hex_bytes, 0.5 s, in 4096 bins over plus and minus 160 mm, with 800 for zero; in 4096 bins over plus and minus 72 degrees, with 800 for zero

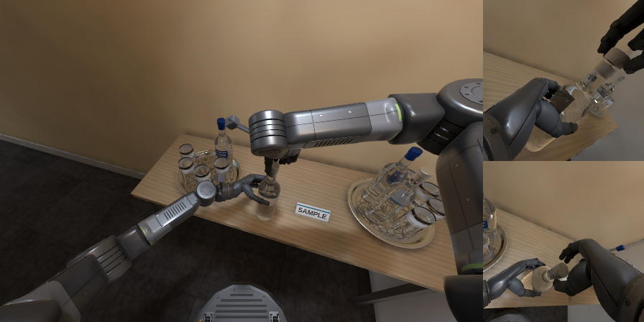R 98 409 356, 0 100 0, 59 0 81, 44, tips 15 17 124, 24 76 126, 7 76 125, -10 40 65, -21 39 59. L 98 552 350, 89 27 -36, -37 1 -93, 65, tips 18 -7 124, 22 -85 125, 5 -87 125, -11 -86 122, -26 -83 109. Base. Head 0 47. Camera 700, 0 74 68, 100 0 0

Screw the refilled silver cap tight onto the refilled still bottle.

7FE7FF8087FF7F83148AD8008008008008008008008008008008008008008008008038018068008008007B57F4800800800800800800800800800800800800800800800800800800800
